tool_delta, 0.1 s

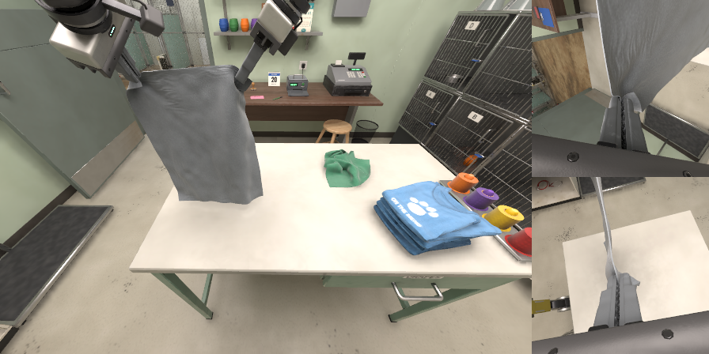R -47 93 405, -60 80 10, 7 -7 100, 2. L -267 89 398, -23 73 65, -25 60 -76, 2. Base. Head 0 43. Camera 1332, 0 68 73, 100 0 0

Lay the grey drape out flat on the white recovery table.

R502520503494494496498 L496486513501502515498 E500500
